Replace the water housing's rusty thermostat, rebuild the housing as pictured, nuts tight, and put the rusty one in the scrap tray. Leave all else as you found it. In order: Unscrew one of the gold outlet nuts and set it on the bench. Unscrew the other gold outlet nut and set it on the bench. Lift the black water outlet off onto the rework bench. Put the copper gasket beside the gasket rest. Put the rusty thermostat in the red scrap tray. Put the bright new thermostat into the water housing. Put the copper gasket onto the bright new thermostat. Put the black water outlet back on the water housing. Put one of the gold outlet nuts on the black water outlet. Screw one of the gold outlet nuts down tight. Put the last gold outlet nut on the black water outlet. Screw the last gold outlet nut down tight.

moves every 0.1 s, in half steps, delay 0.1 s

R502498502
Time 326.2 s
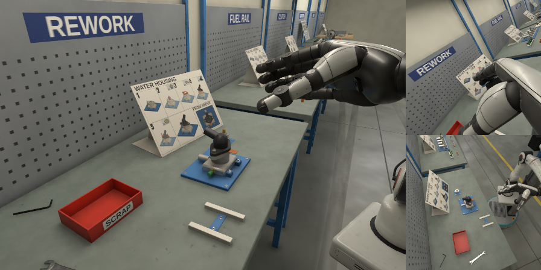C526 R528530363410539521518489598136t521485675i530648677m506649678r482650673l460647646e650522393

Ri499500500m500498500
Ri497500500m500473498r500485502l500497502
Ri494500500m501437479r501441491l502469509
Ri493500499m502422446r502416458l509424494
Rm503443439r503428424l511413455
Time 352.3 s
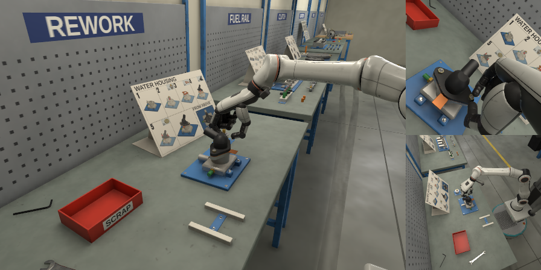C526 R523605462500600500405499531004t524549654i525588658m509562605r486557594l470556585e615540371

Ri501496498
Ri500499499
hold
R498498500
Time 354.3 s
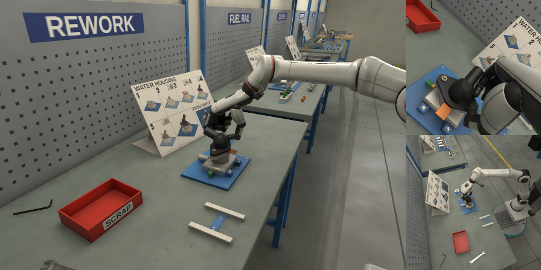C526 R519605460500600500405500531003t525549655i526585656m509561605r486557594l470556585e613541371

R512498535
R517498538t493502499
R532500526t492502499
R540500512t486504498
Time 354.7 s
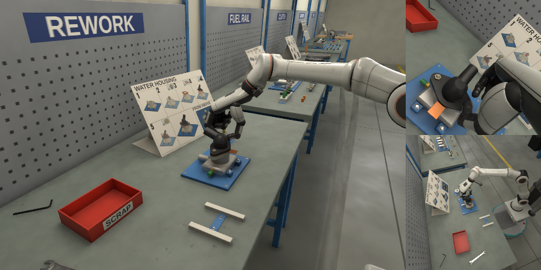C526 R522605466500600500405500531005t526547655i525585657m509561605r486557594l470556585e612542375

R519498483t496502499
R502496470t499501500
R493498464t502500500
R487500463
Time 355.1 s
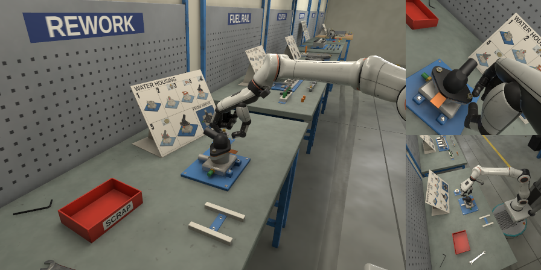C526 R524605462499600500405500531004t523549654i525588658m509562605r486557594l470556585e615540371

R477500479t501500500
R471500503i501496499
R482500519i500499499
R503498529
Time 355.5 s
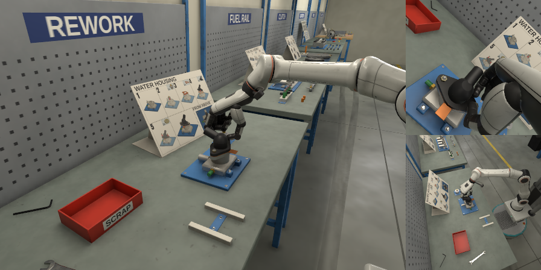C526 R519605460500600500405500531004t525548655i526584657m509561605r486557594l470556585e613541371

R514498535i500501500
R517498538t494502499
R530500526t492503499
R535500507t491507497
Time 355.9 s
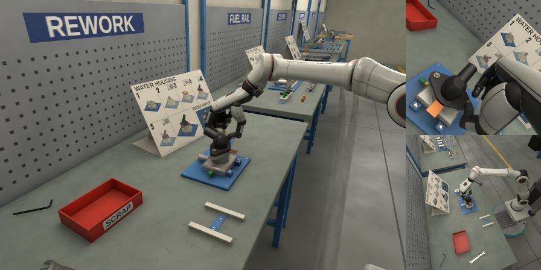C526 R521605466500600500405500531006t527546655i526585656m509562605r486557594l470556585e612542375

R520498479t498502499
R502496468t499500500
R492496466t502499501
R491500464i500497499
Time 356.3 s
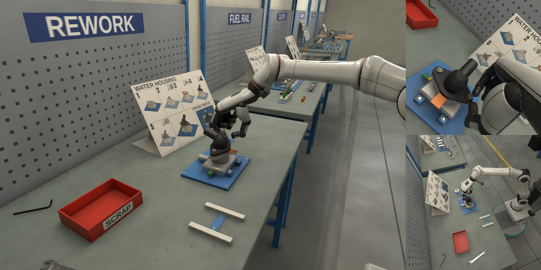C526 R523605462500600500405500531004t523549654i525588657m509562605r486557594l470556585e615540371

R497500475i500496499
hold
hold
Ri500499500
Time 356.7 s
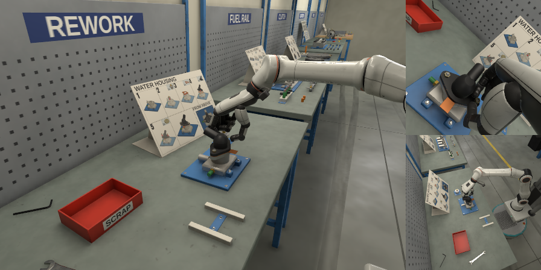C526 R523605459500600500405500531003t525549655i525584657m509561605r486557594l470556585e615539369

R498498500i500501500
R485498505i500501500
R471498511
R482500521
R501498527i500499500
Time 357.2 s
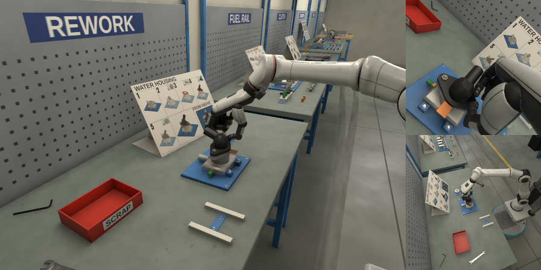C526 R518605460500600499405500531004t525548655i525585657m509562605r486557594l470556585e612541373

R514498535
R519500538t493502499
R532500526t492503499
R539500511t490505498
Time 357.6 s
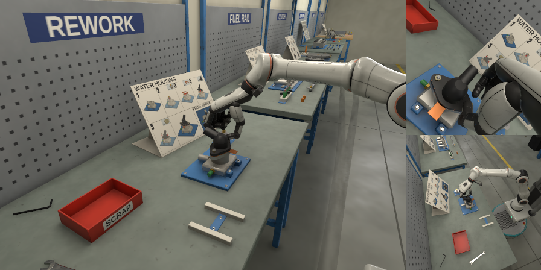C526 R519604464500600499405501531007t535544657i525585657m509562605r486557594l470556585e611543375

R520498481t497503499
R502498468t499500500
R493498464
R491500462
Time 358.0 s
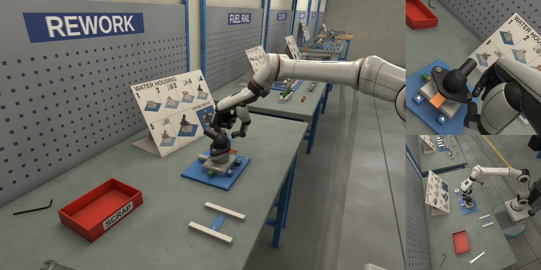C526 R524604464500600500405500531003t524549655i525586658m509562605r486557594l470556585e615541372

R497500475
Ri500496498
Ri500499499
hold
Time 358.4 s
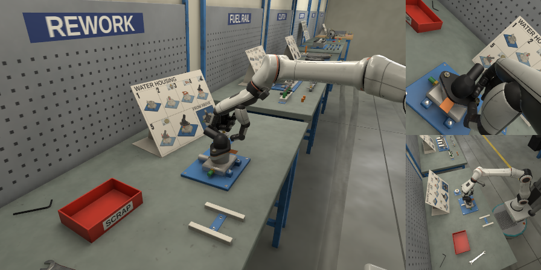C526 R523605459500600500405500531003t524549655i525584656m509561605r486557594l470556585e615539369

R498498500
R483498503
R471498511
R484500519
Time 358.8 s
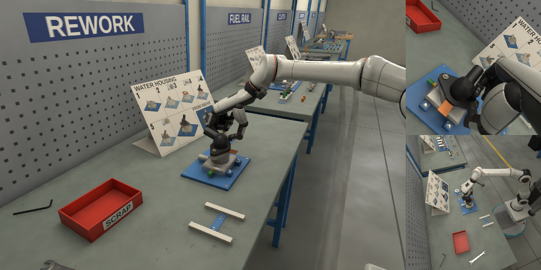C526 R520605459500600500405500531003t524549655i525585656m509561605r486557594l470556585e614540370

R503498527
R514498535t498502499
R515500539
R512500531
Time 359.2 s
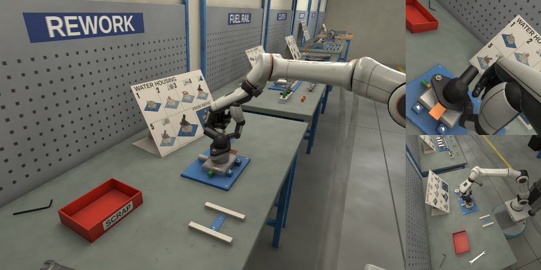C526 R520604465500600500405500531007t527545656i525585656m509561605r486557594l470556585e611543375

Rt494506497
Rt498502499
R502498498t500501500
Rt502499501
R509498496500504500500
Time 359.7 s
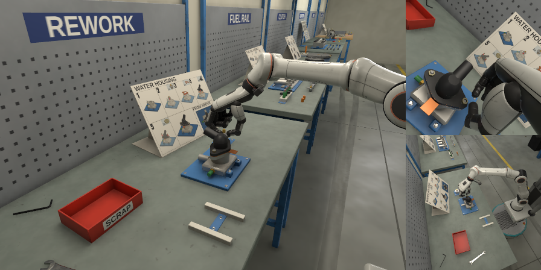C526 R521605467500600500405500531002t523550654i525585656m509561605r486557594l470556585e611543377

R516498491500510500500
R514498490502524500500
R506498491502540500500
R500498490500550500500
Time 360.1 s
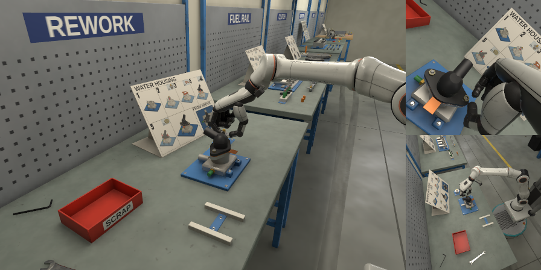C526 R523605466500600500410500544003t524549655i525585656m509561605r486557594l470556585e614540370

R500498490500554498500
R500498490502554498500
R500498490502556498500
R500498490502554498500
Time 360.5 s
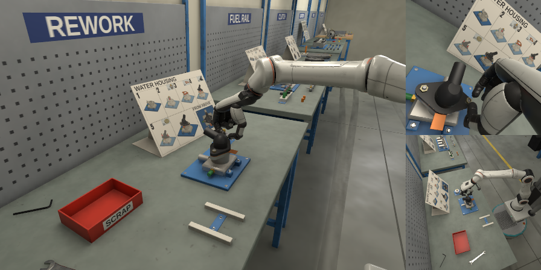C526 R523605464499600499431500573003t524548655i525585656m509561605r486557594l470556585e615538365

R498500491503542496500
R499498496503528496500i500498501
R500498498502514498500i500496501
Ri500495500
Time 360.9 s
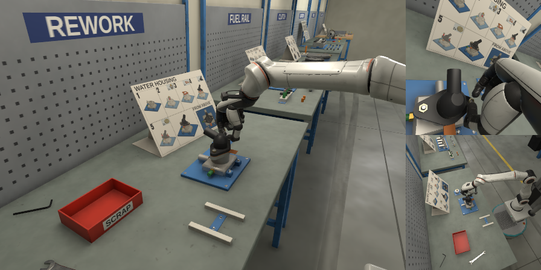C526 R522605463499600500458500591003t524548655i525584657m509561605r486557594l470556585e615538362

R502500500500500498500i501494500
Ri501494500
Ri501494500
Rt500502500i500499499
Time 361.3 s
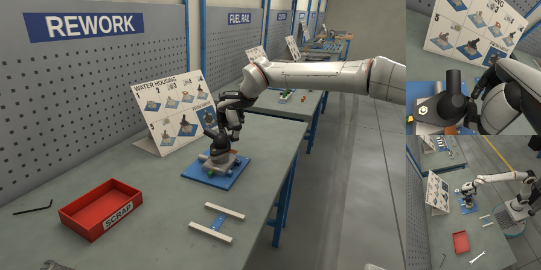C526 R522605463500600500460500591000t524548655i526578658m509561605r486557594l470556585e614538362

Rt500504498i500497497m500500498r500500498l501500498
Rt501507497i501496496m500499495r500500496l501500496
Ri501495497r500500496
Rt501504499i501497499m500500495r500500496l501501496
Rm500500495r500500496l501501496
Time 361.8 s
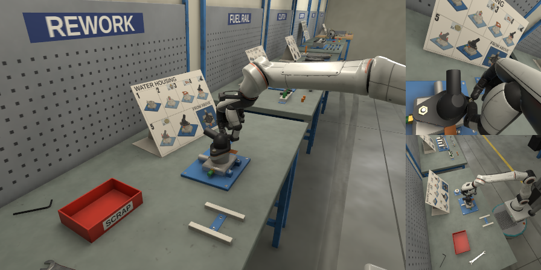C526 R522605463500600500460500591000t524549654i526577656m509561601r486557590l470556582e614538362

Rr500501496
Rm500501497l500501497
hold
Rr499502499
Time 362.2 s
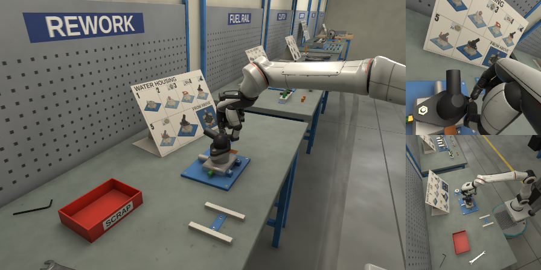C526 R522605463500600500460500591000t524549654i527577657m509562595r486557586l470557577e614538362

R500498498
R500496498500498500500
R500496500500484500500
R500496500500468500500
R500498500500462502500
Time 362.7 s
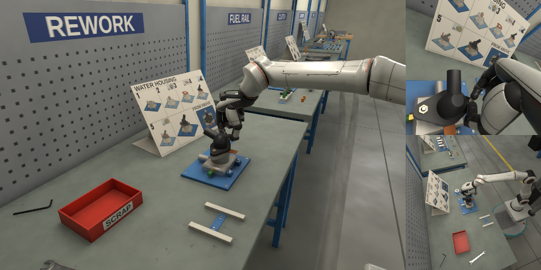C526 R522605463500600500455500589000t524550655i527577657m509562595r486559585l470558577e614538362

R500498500500462502500t500506498i500495498m500501498r500501498l500500499
R502498500500464502500i501494497m500501497r500501497l500501498
R502498500500462502500t501507497m500501496r500501496l500501497
R500498500500462502500
